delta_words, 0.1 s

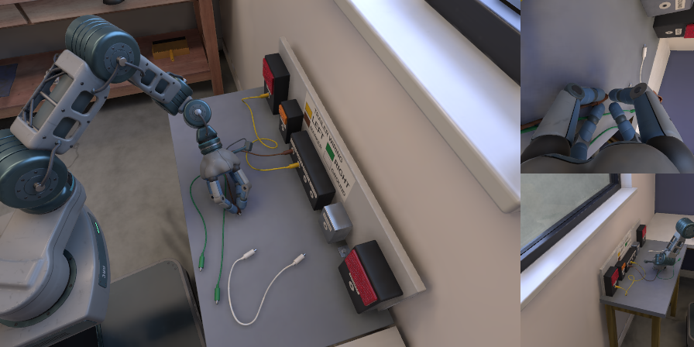R -64 731 370, 38 63 -68, -40 -55 -73, 17, tips 0 -19 157, 17 0 156, 0 17 156, -19 0 157. Base. Camera 1556, 0 84 54, 100 0 0

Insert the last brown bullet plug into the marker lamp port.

R right 1 down 1 near 3 cw 3 close 2t500501500i500500500m500500500r502500499 B500500500
